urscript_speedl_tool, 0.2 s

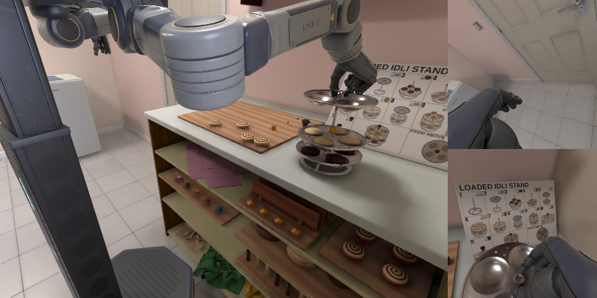R 306 133 608, -3 86 50, 100 0 7, 6, tips 15 32 124, 16 61 125, 7 45 63, -10 43 56, -22 42 51. L -578 63 1188, 0 100 0, -1 0 -100, 96, tips 15 12 123, 21 -106 124, 4 -106 125, -13 -107 122, -28 -104 102. Base. Camera 1230, 0 44 90, 100 1 0

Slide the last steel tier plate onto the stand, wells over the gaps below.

speedl(in_tool([-0.004, 0.001, 0.004, 0.00, 0.00, 0.00]), a=5) # right
rq_move(255) # right
set_thumb([0.000, 0.000, 0.000]) # right
set_index([0.000, 0.000, 0.000]) # right
set_middle([0.000, 0.000, 0.000]) # right
set_ring([0.000, 0.000, 0.000]) # right
set_little([0.000, 0.000, 0.000]) # right
speedl(in_tool([0.000, 0.000, 0.000, 0.00, 0.00, 0.00]), a=5) # left
rq_move(0) # left
set_thumb([0.000, 0.000, 0.000]) # left
set_index([0.000, 0.000, 0.000]) # left
set_middle([0.000, 0.000, 0.000]) # left
set_ring([0.000, 0.000, 0.000]) # left
set_little([0.000, 0.000, 0.000]) # left
set_base([0.000, 0.000, 0.00])
